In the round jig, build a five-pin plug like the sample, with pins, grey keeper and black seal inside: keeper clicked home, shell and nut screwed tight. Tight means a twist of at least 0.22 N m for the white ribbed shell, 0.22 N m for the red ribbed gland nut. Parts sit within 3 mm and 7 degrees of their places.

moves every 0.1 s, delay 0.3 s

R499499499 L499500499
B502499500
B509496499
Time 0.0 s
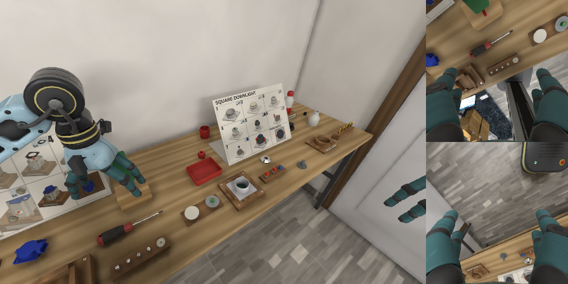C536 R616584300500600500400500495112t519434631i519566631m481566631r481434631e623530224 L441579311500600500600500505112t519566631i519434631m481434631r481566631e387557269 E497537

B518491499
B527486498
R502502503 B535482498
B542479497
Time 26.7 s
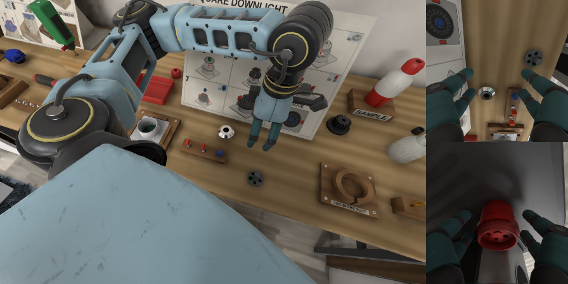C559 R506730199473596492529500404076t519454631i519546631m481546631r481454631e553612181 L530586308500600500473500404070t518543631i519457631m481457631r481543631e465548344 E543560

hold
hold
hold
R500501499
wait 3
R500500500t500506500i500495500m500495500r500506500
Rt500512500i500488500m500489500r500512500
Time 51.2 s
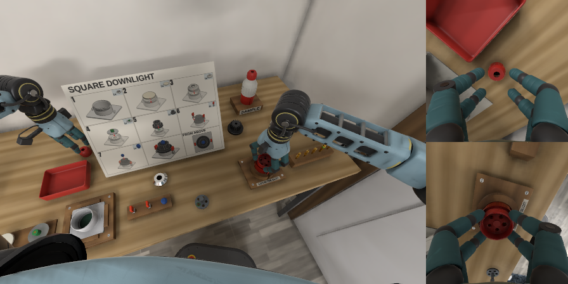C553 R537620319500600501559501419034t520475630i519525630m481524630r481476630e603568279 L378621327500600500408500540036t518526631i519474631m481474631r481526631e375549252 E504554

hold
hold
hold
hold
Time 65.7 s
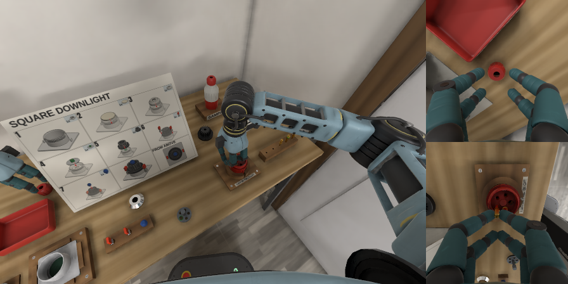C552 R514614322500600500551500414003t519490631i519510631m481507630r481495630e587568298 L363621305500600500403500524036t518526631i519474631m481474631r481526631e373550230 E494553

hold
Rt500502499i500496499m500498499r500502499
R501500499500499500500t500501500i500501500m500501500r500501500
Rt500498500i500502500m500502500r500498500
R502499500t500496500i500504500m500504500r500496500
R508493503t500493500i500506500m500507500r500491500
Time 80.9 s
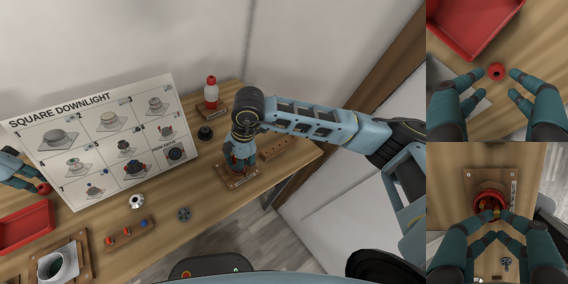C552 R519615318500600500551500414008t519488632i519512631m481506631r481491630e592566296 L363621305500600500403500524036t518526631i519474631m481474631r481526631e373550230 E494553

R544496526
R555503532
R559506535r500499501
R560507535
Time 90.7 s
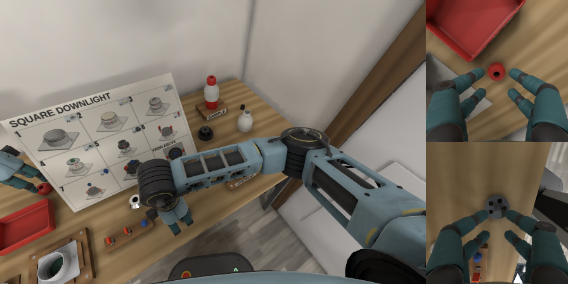C552 R475629282501600500559499419025t519480631i519521631m481520631r481480631e549576300 L364621305500600500403500524036t518526631i519474631m481474631r481526631e373550230 E494553

Rt500505500i500495500m500496500r500504500
hold
Rt500505500m500496500r500504500
Rt500505500i500495500m500496500r500504500
Rt500505500i500495500m500496500r500504500
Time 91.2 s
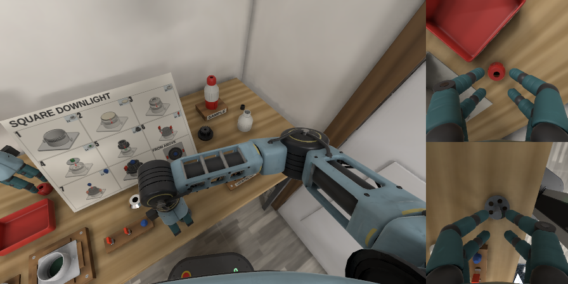C552 R475629282500600500559500419021t519482631i519519631m481519631r481482631e549577300 L364621305500600500403500524036t518526631i519474631m481474631r481526631e373550230 E494553

Rt500505500i500495500m500496500r500504500
Rt500501500i500499500m500496500r500504500
Rt500499500m500496501r500504501
Ri500500499m500496500r500504500
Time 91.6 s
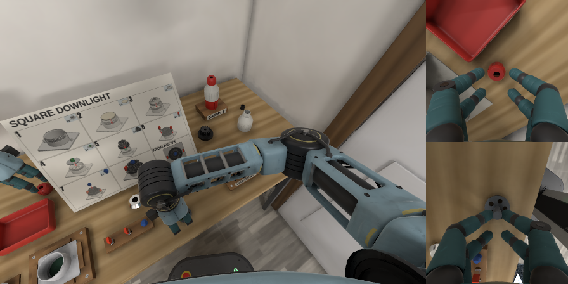C552 R475629282500600500559500419010t519488631i519514631m481514631r481486631e549577300 L364621305500600500403500524036t518526631i519474631m481474631r481526631e373550230 E494553

Rm500495500r500505500
Rm500494500r500506500
R501498499t500502500i500499500m500499500r500501500
R502496500t500510496i500486495m500488494r500512494
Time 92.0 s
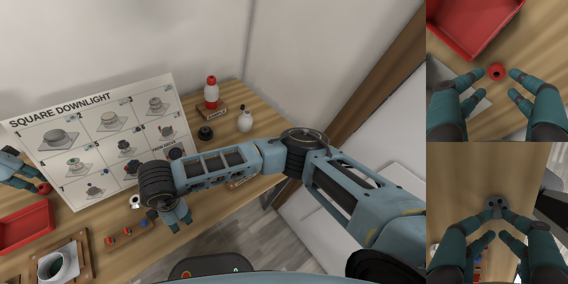C552 R475629282500600500559500419011t519487631i519514631m481510631r481490631e549577300 L364621305500600500403500524036t518526631i519474631m481474631r481526631e373550230 E494553

R507489503500496501500t500519491i500473487m500476485r500524485
R514482509500491501500t500523487i500466479m500469477r500531477
R528478519500481500500m500470479r500530479
R540477528500472500500
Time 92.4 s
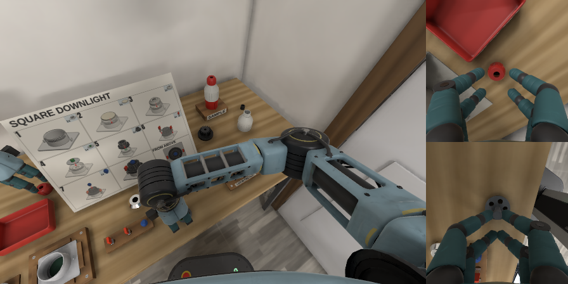C552 R475628282500600500559500419008t519489631i519513631m481506631r481494631e549576300 L364621305500600500403500524036t518526631i519474631m481474631r481526631e373550230 E494553

R549476535500466500500t500520489
R553476538500463500500
R554476539500463499500
R553476539500463499500
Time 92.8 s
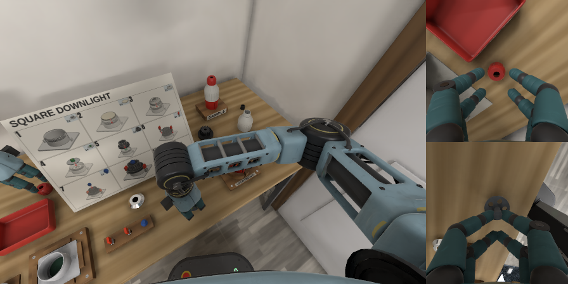C552 R484621289499600500576500435006t519490630i519512631m481505630r481495630e558572303 L364621305500600500403500524036t518526631i519474631m481474631r481526631e373550230 E494553

R553476539500463499500
R553477539500463500500
R552477539500464500500
R549480537501467500500
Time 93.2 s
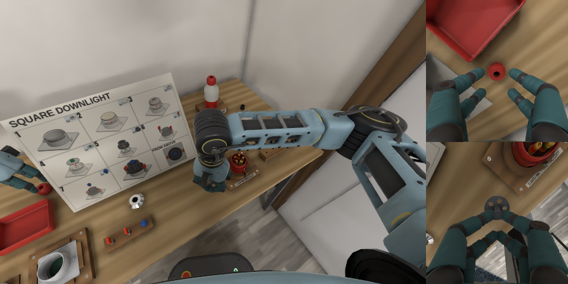C552 R502613302499600500596501472006t519490630i519512631m481505630r481495630e576564303 L363621305500600500403500524036t518526631i519474631m481474631r481526631e373550230 E494553

R537491529501475499500
R524504518501483499500
R512508508
hold
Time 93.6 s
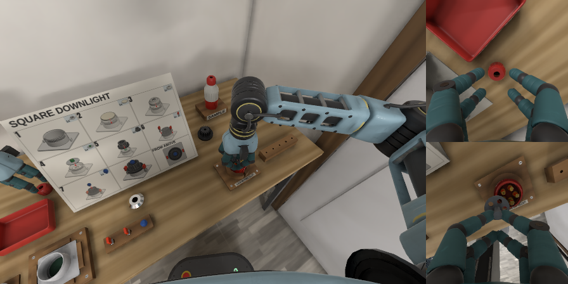C552 R518606315499600500599501513006t519490630i519512631m481505630r481495630e592558298 L363621305500600500403500524036t518526631i519474631m481474631r481526631e372550230 E494553

hold
R502500499500500500500
hold
R501500500
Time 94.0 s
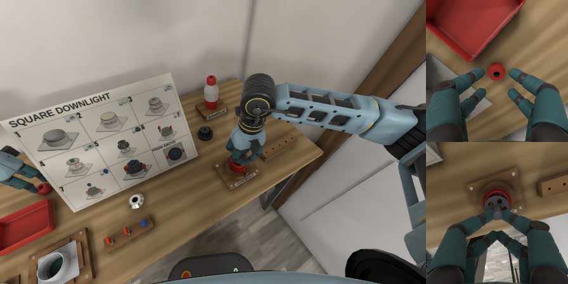C552 R523608318500600500597500523006t519490630i519512631m481505630r481495630e596557296 L363621305500600500403500524036t518526631i519474631m481474631r481526631e373550230 E494553

hold
hold
R500502498501501499500
R499505498501501498500
R499508498501501498500
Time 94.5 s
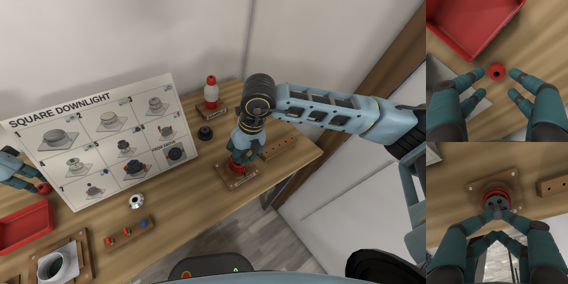C552 R523608318500600500597500523006t519490630i519512631m481505630r481495630e596557296 L363621305500600500403500524036t518526631i519474631m481474631r481526631e372550230 E494553

R500510499
R500511499
R501512498
R501509499
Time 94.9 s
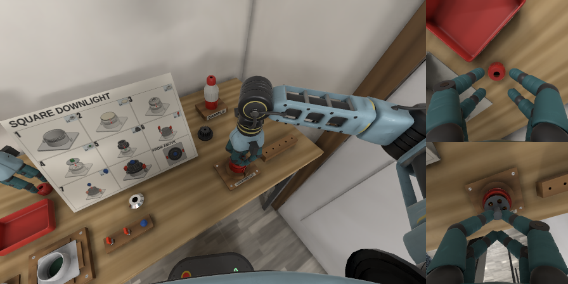C552 R522609318502600500597498522006t519490630i519512631m481505630r481495630e595558296 L363621305500600500403500524036t518526631i519474631m481474631r481526631e372550230 E494553

Rt500519490i500467478
hold
hold
R501501499
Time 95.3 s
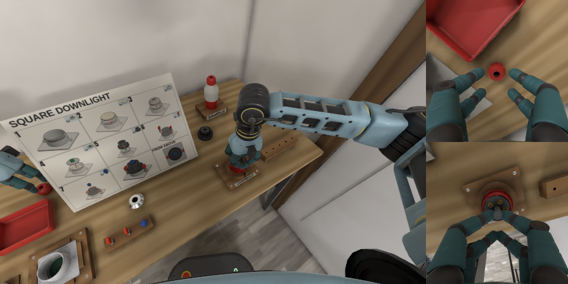C552 R522613318502600501597498522006t519490630i519512631m481505630r481495630e595559296 L363621305500600500403500524036t518526631i519474631m481474631r481526631e372550230 E494553

R501503499
R501505499
R501505499
R501505499
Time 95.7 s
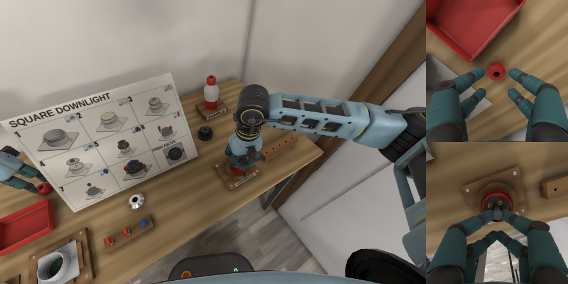C552 R522614318502600501597498522006t519490630i519512630m481505630r481495630e595560296 L363621305500600500403500524036t518526631i519474631m481474631r481526631e373550230 E494553

hold
R501501500
R501499499
R501497499
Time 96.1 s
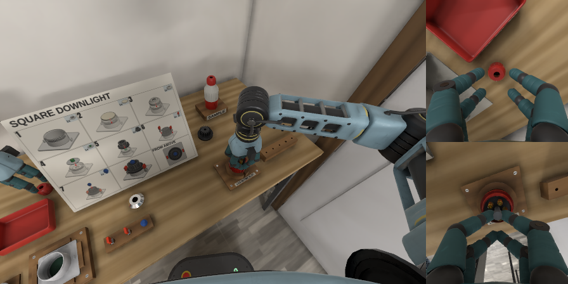C552 R522615318502600501597498522006t519490630i519512630m481505630r481495630e595560296 L363621305500600500403500524036t518526631i519474631m481474631r481526631e372550230 E494553

R501496499
hold
R501497499
hold
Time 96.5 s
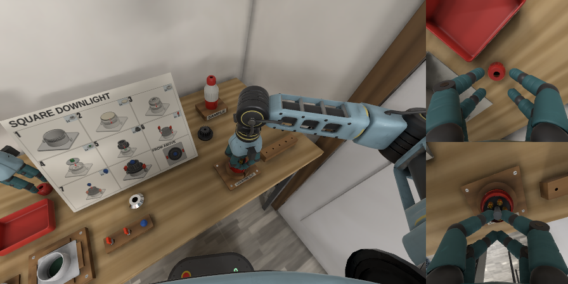C552 R522614318502600501597498522006t519490630i519512630m481505630r481495630e595560296 L363621305500600500403500524036t518526631i519474631m481474631r481526631e372550230 E494553

hold
hold
R501500499
R500502499
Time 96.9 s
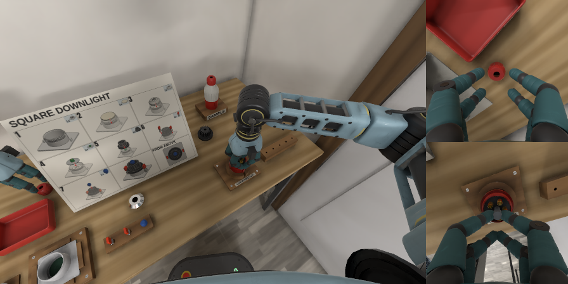C552 R522614318502600501597498522006t519490630i519512630m481505630r481495630e595559296 L363621305500600500403500524036t518526631i519474631m481474631r481526631e372550230 E494553

R501503499
hold
R501501499
hold
hold
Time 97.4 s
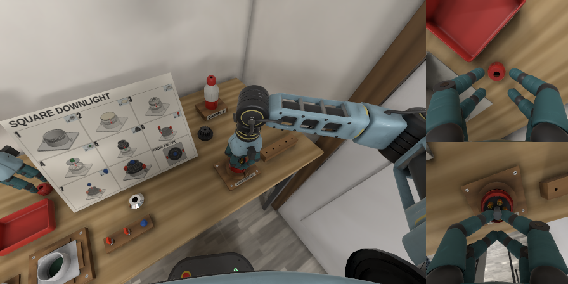C552 R522614318502600501597498522006t519490630i519512630m481505630r481495630e595560296 L363621305500600500403500524036t518526631i519474631m481474631r481526631e372550230 E494553

hold
Rt500515494i500474485m500477486r500523486
Rt500505498i500490496m500492496r500508496
Rt500499500i500501500m500501500r500499500
R501499501t500497500i500503500m500503500r500497500
R502490506t500495500i500505500m500505500r500495500
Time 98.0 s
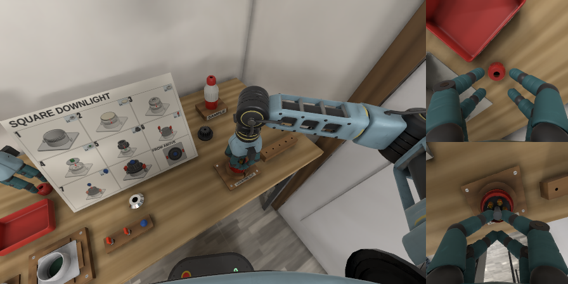C552 R522614318502600501597498522006t519490630i519512630m481505630r481495630e595560296 L363621305500600500403500524036t518526631i519474631m481474631r481526631e372550230 E494553

R504481515500499500500t500482500i500517500m500519500r500481500
R508482534500498500500t500472500i500526500m500529501r500471501
R512489551500496500500t500479500i500520500
R515496563500495501500t500489500m500517500r500483500
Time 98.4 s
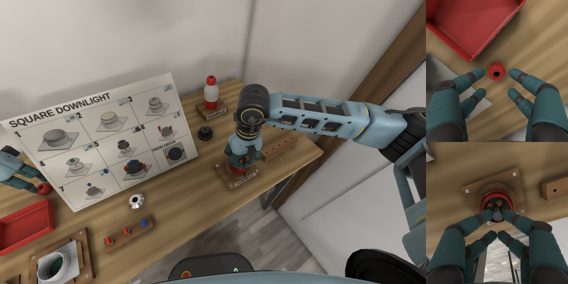C552 R522613319502600501597498522014t519485630i519516631m481509630r481491630e595560296 L363621305500600500403500524036t518526631i519474631m481474631r481526631e373550230 E494553

R516498568500495501500m500508500r500492500
R516499570500495501500
R516499569501495501500m500502500r500498500
R516499569501495501500
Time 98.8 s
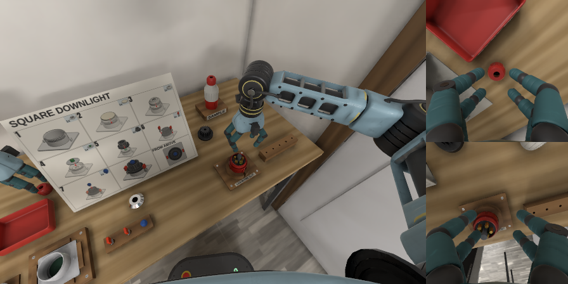C552 R526609336501600500596499527059t519462631i519537631m481535631r481465631e593557298 L363621305500600500403500524036t518526631i519474631m481474631r481526631e373550230 E494553

R516499568502495500500
R514500559502495500500
R511500546502496500500
R508500528
